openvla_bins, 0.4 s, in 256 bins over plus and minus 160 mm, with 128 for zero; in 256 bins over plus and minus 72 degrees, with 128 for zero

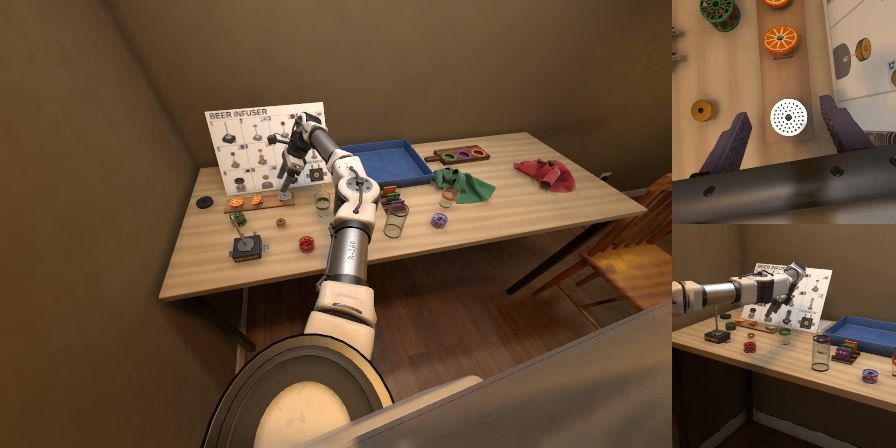R -195 -152 813, -50 68 54, -30 -72 63, 70. Camera 598, 0 -66 -75

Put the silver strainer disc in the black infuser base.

128 129 130 128 128 128 162
